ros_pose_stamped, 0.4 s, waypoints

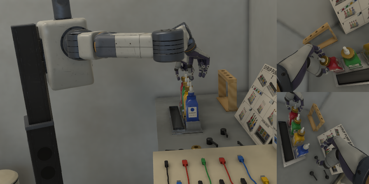R 560 -180 273, 0 0 -100, 94 33 0, 49, tips 15 15 124, 24 79 125, 6 79 125, -10 40 66, -21 39 59. L 668 137 192, 1 0 -100, -98 20 0, 46, tips 15 -16 124, 23 -78 125, 6 -77 125, -10 -41 65, -22 -40 58. Base. Camera -142 -1372 587, 32 91 -26, 93 -36 -9
right_pose: {position: {x: 0.5603, y: -0.1797, z: 0.2726}, orientation: {x: 0.578, y: 0.816, z: 0.000, w: 0.001}}
right_gripper: {position: 0.0493}
right_thumb: {thumb_x: 0.0149, thumb_y: 0.0147, thumb_z: 0.1244}
right_index: {index_x: 0.0236, index_y: 0.0787, index_z: 0.1254}
right_middle: {middle_x: 0.0061, middle_y: 0.0792, middle_z: 0.1255}
right_ring: {ring_x: -0.0096, ring_y: 0.0401, ring_z: 0.0660}
right_little: {little_x: -0.0213, little_y: 0.0394, little_z: 0.0593}
left_pose: {position: {x: 0.6682, y: 0.1369, z: 0.1923}, orientation: {x: -0.632, y: 0.775, z: -0.001, w: 0.003}}
left_gripper: {position: 0.0464}
left_thumb: {thumb_x: 0.0152, thumb_y: -0.0160, thumb_z: 0.1240}
left_index: {index_x: 0.0235, index_y: -0.0778, index_z: 0.1254}
left_middle: {middle_x: 0.0061, middle_y: -0.0771, middle_z: 0.1251}
left_ring: {ring_x: -0.0096, ring_y: -0.0405, ring_z: 0.0651}
left_little: {little_x: -0.0217, little_y: -0.0396, little_z: 0.0582}
base: {forward: 0.0000, left: 0.0000, turn_left: 0.000}

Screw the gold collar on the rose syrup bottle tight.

right_pose: {position: {x: 0.5604, y: -0.1802, z: 0.2725}, orientation: {x: 0.578, y: 0.816, z: 0.000, w: 0.001}}
right_gripper: {position: 0.0491}
right_thumb: {thumb_x: 0.0149, thumb_y: 0.0148, thumb_z: 0.1244}
right_index: {index_x: 0.0236, index_y: 0.0786, index_z: 0.1254}
right_middle: {middle_x: 0.0060, middle_y: 0.0800, middle_z: 0.1254}
right_ring: {ring_x: -0.0097, ring_y: 0.0402, ring_z: 0.0659}
right_little: {little_x: -0.0209, little_y: 0.0394, little_z: 0.0586}
left_pose: {position: {x: 0.6696, y: 0.1359, z: 0.1918}, orientation: {x: -0.891, y: 0.454, z: 0.001, w: 0.002}}
left_gripper: {position: 0.0466}
left_thumb: {thumb_x: 0.0152, thumb_y: -0.0154, thumb_z: 0.1241}
left_index: {index_x: 0.0235, index_y: -0.0780, index_z: 0.1254}
left_middle: {middle_x: 0.0062, middle_y: -0.0773, middle_z: 0.1251}
left_ring: {ring_x: -0.0096, ring_y: -0.0405, ring_z: 0.0658}
left_little: {little_x: -0.0213, little_y: -0.0392, little_z: 0.0593}
